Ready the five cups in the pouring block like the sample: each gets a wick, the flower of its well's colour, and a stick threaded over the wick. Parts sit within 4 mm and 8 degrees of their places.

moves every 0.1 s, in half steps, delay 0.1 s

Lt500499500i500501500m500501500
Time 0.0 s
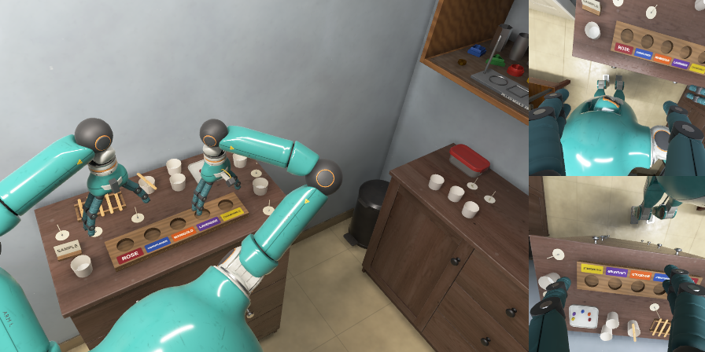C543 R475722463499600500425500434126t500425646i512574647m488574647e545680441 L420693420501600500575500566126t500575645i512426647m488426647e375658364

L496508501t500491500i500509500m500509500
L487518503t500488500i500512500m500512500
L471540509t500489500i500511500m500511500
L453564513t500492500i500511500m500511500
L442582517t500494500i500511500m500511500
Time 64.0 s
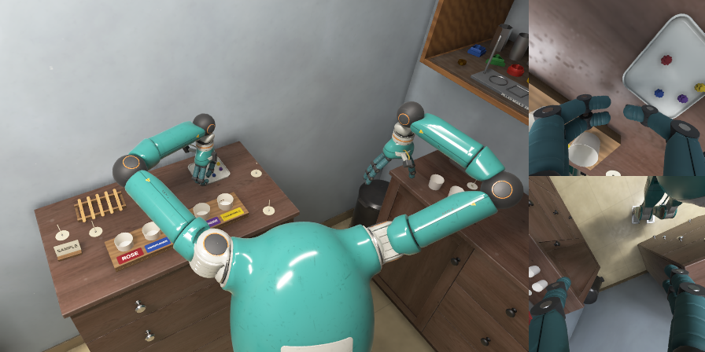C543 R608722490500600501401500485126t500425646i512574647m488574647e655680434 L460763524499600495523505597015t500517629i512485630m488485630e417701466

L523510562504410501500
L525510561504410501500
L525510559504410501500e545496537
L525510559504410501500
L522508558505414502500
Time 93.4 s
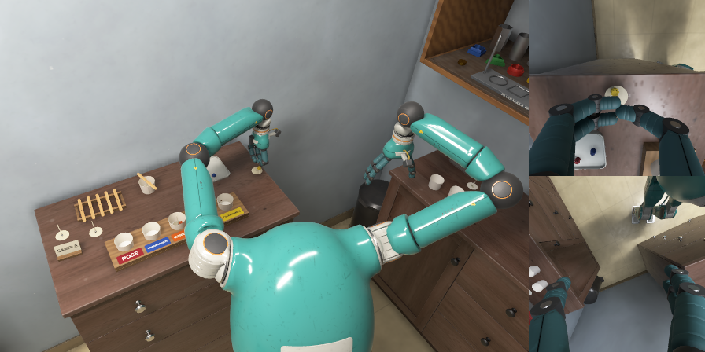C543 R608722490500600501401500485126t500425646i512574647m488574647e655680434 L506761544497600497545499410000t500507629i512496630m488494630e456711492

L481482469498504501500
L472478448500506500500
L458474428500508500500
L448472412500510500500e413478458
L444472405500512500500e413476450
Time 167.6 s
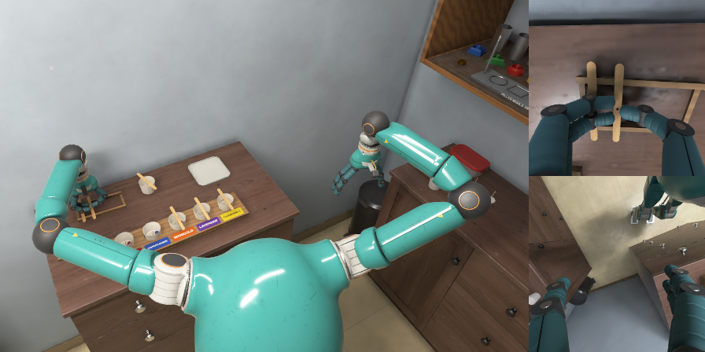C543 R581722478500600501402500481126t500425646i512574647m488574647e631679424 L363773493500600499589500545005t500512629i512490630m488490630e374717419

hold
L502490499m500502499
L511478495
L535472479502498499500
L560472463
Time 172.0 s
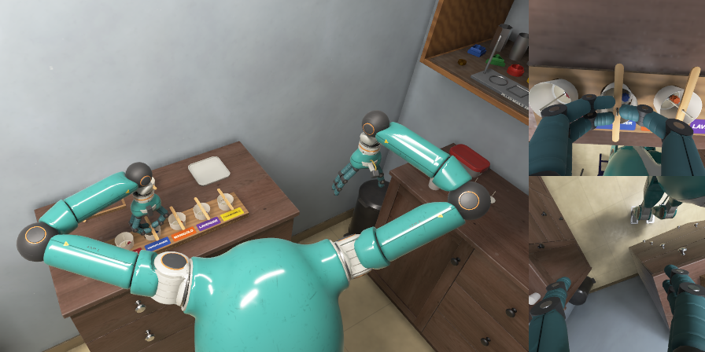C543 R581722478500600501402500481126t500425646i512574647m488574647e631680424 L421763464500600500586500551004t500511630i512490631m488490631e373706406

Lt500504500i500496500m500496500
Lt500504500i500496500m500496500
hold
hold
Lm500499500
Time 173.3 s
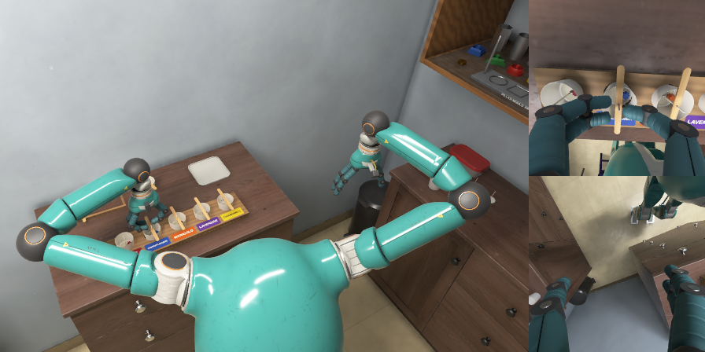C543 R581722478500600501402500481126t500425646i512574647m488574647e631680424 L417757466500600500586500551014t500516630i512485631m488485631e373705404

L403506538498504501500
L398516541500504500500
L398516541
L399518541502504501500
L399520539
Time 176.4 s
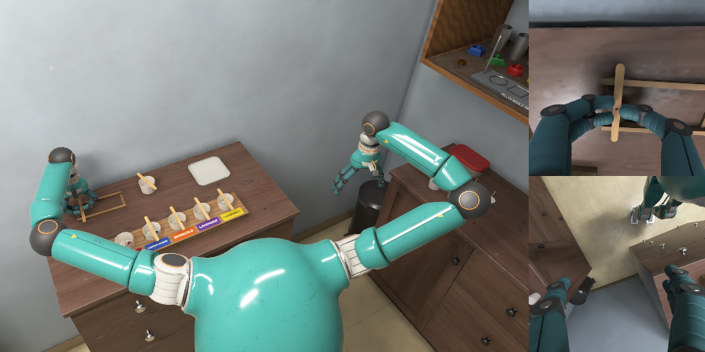C543 R581722478500600501402500481126t500425646i512574647m488574647e631679424 L356773490500600500589500545005t500511630i512490631m488489631e373716417

Lt500499498i500502498m500501498
hold
Lt500497499m500502500
Lt500498499
hold
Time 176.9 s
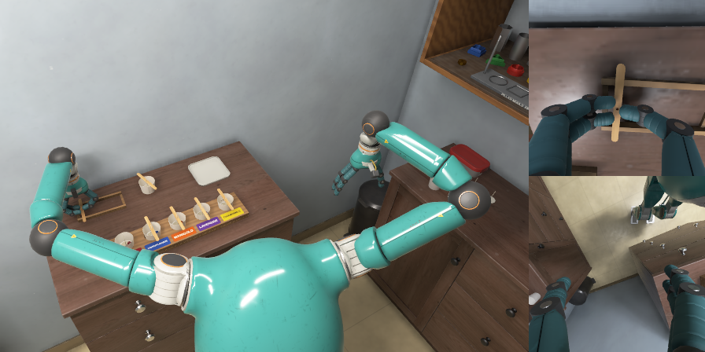C543 R581722478500600501402500481126t500425646i512574647m488574647e631679424 L356773490500600500589500545004t500512629i512490630m488490630e373716417

Li500502500m500502499
L500500500
L503490497
L510478491
L533470469
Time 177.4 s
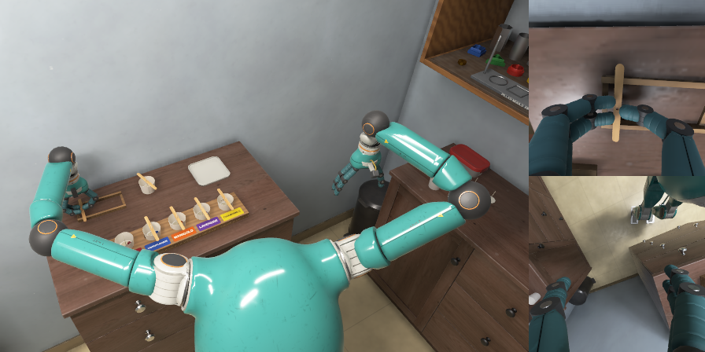C543 R581722478500600501402500481126t500425646i512574647m488574647e631679424 L357771489500600500589500545004t500512629i512490631m488490630e373715416

L559468447500498500500
L573470432500496500500
L579474428499496498500
L581476428499496498500
L581476428499496498500
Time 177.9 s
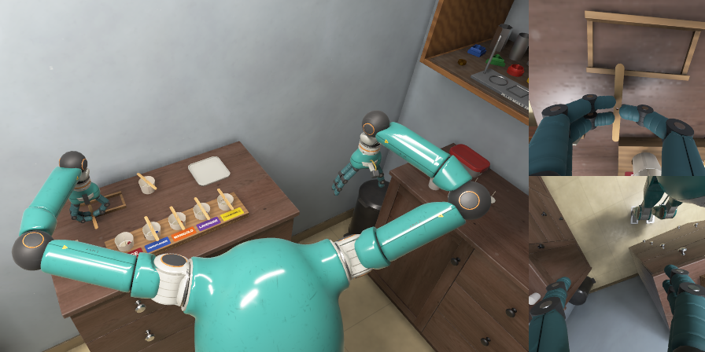C543 R581722478500600501402500481126t500425646i512574647m488574647e631679424 L376763472500600500588500548004t500512629i512490631m488490630e373705397

L582478425499496498500
L582478427499496498500
L577480431499496498500e516480443
L571482437499496498500
L553488453
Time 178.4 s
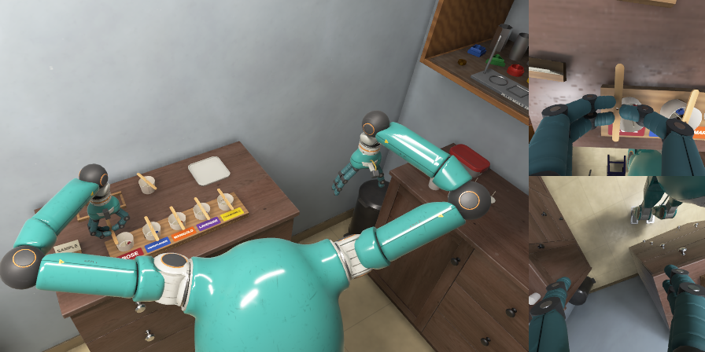C543 R581722478500600501402500481126t500425646i512574647m488574647e631680424 L396757453500600500586500551004t500512629i512490631m488490630e377698381

L533492471
L515496487
hold
hold
hold
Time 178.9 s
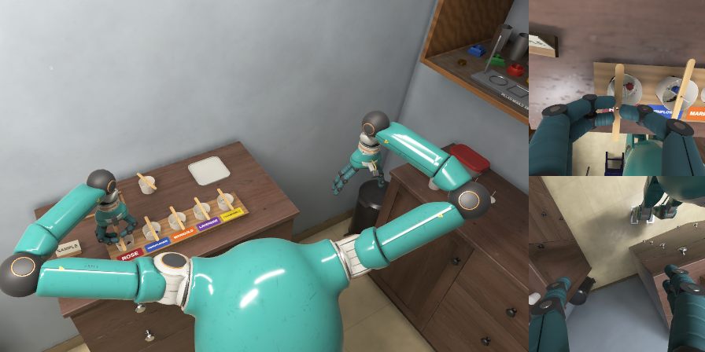C543 R581722478500600501402500481126t500425646i512574647m488574647e631679424 L401756449500600500586500551004t500512629i512490631m488490630e379697377

L502500508499500502500
L505502515
L506504521
L506506519501498502500
L503506511
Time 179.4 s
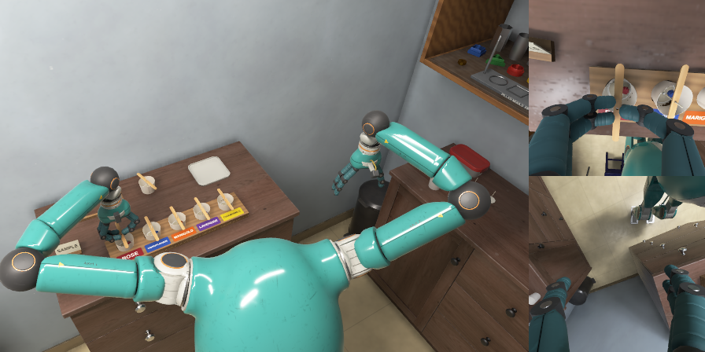C543 R581722478500600501402500481126t500425646i512574647m488574647e631679424 L402757453499600499586501552004t500512629i512490631m488490630e377699383

L501506502501500502500
hold
hold
hold
L500502500
hold
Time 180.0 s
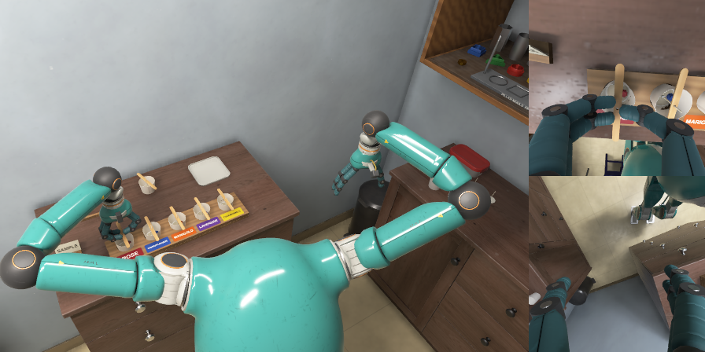C543 R581722478500600501402500481126t500425646i512574647m488574647e631679424 L402758453498600500586502552004t500512629i512490631m488490630e377699383

L500506500
L500510500
L500516500
L500520500
L500516500
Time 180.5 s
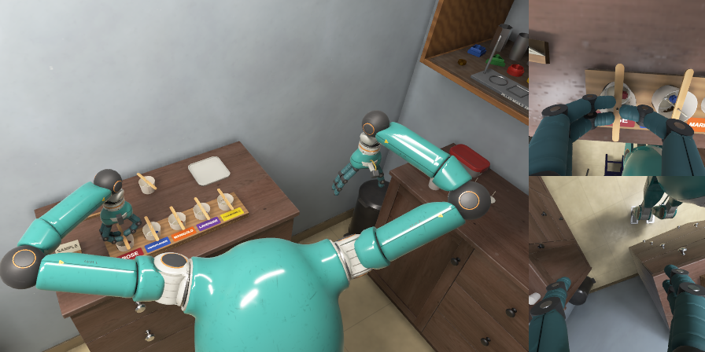C543 R581722478500600501402500481126t500425646i512574647m488574647e631679424 L402760453498600500586502552004t500512629i512490631m488490630e377699383

L498510501t500499500
L498506501i500501500m500501500
L500502500t500501500i500499500m500499500
Lt500502500i500497500m500497500
Lt500504500i500496500m500496500
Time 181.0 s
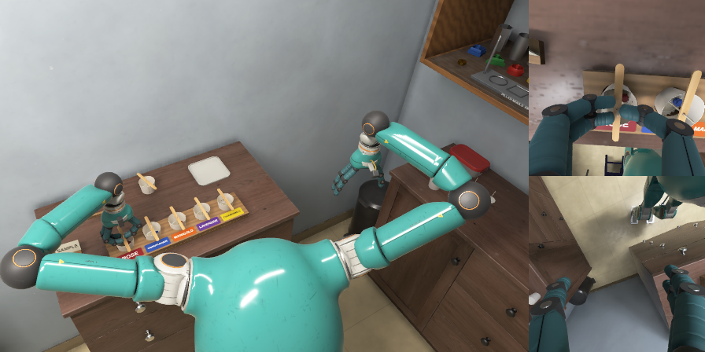C543 R581722478500600501402500481126t500425646i512574647m488574647e631679424 L402763453498600500586502552006t500512629i512490631m488489630e377699383

Li500495500m500496500
hold
hold
Lm500499500
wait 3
L500490500
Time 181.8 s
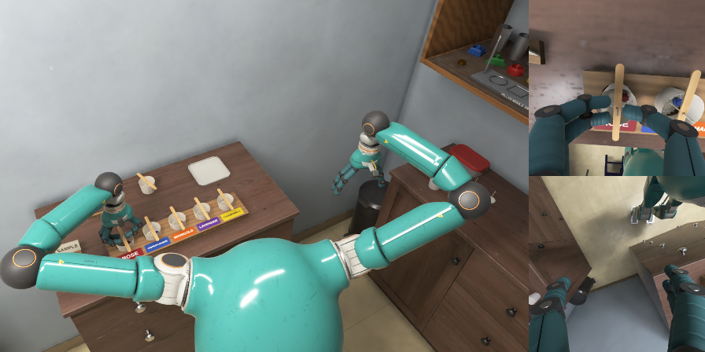C543 R581722478500600501402500481126t500425646i512574647m488574647e631679424 L402762453498600500586502552014t500516630i512485631m488485631e377699383

L500474500
L502450499
L503432497t500504500i500496499m500496500
L506420492499500498500t500512500i500488499m500488500
L507416489t500513500i500488500m500488500
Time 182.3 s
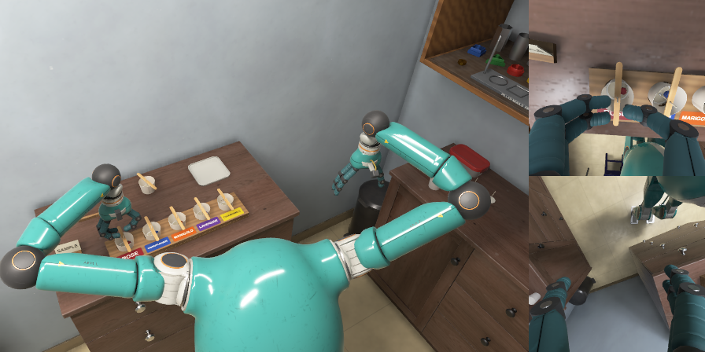C543 R581722478500600501402500481126t500425646i512574647m488574647e631679424 L402753453498600500586502552015t500517630i512484631m488484631e377698383

L509418489499500498500t500509500m500491500
L510424491
L507444494499500498500
L503466497
L501484498
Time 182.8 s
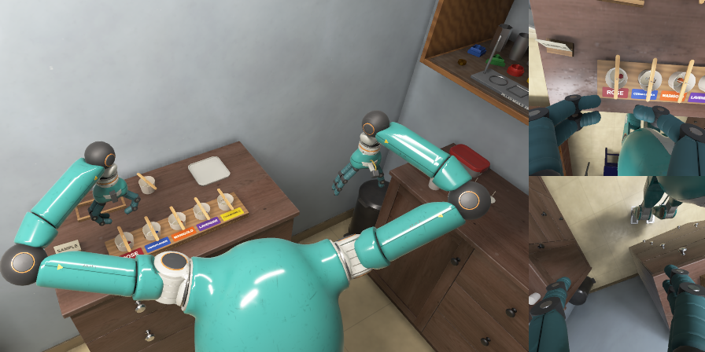C543 R581722478500600501402500481126t500425646i512574647m488574647e631679424 L404732451500600500585500552040t500529630i512472631m488472631e376699386

hold
hold
hold
hold
hold
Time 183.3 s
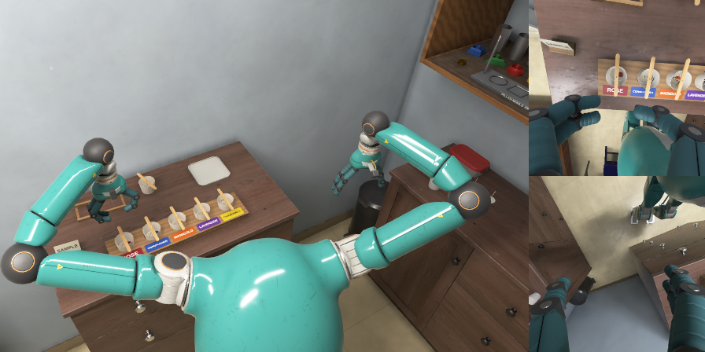C543 R581722478500600501402500481126t500425646i512574647m488574647e631679424 L405730450500600500586500552040t500530630i512472631m488472631e376699386

hold
hold
hold
hold
hold
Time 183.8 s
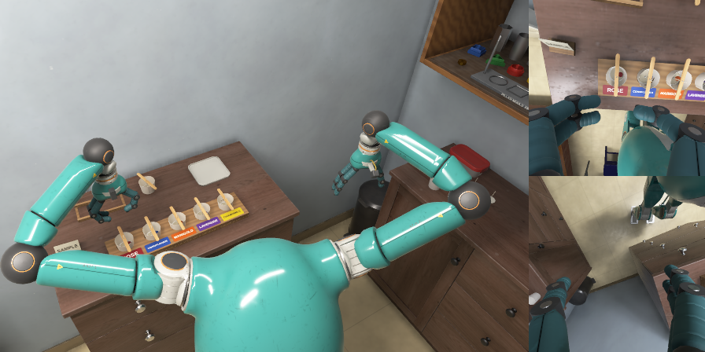C543 R581722478500600501402500481126t500425646i512574647m488574647e631679424 L405731450500600500586500552040t500530630i512472631m488472631e376699386

done
